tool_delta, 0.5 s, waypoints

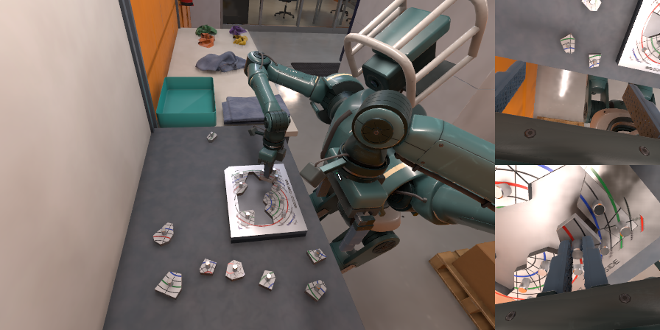R 110 605 629, -1 100 -1, 46 1 89, 13. L 183 369 273, 0 100 0, -13 0 99, 110. Base. Camera 693, 4 68 74, 100 -6 0

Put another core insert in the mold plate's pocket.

R501500515500500500487 L500500500
